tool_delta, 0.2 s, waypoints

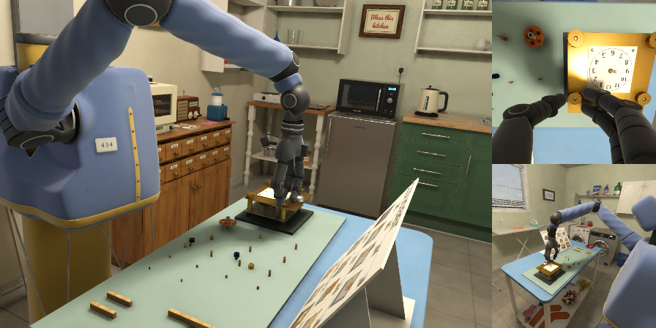R 136 364 1027, 0 100 0, 50 -1 87, 27, tips 0 -25 176, 15 24 178, -15 24 178. Base. Camera 472, 2 26 96, 100 -8 0

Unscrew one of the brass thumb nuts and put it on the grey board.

R500501500501500550501i500501500m500500500 B500500500
